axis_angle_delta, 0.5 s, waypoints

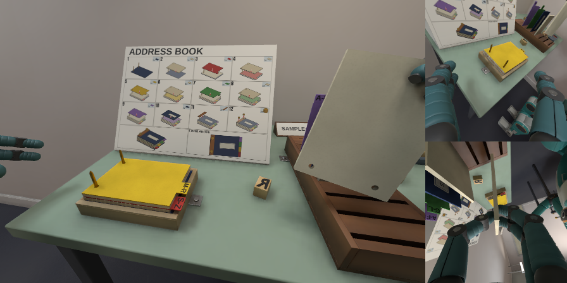R 387 -181 215, 3 74 -68, -95 23 21, 0, tips 0 -9 144, 12 8 146, -12 8 146. L 362 315 106, 52 -73 -43, -71 -66 26, 126, tips 0 75 145, 12 -74 147, -12 -74 147. Base. Head 6 27. Camera 197 10 232, 89 10 -45, 11 -99 0

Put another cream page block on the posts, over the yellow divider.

right position: 0.0 11.5 -2.3; rotation: 0.54 0.45 -0.71 33.9; thumb: 0.0 2.8 -1.8; index: 0.0 -2.2 -1.2; middle: 0.0 -2.4 -1.4
left position: 0.0 0.0 0.0
base: 0.0 0.0 0.0
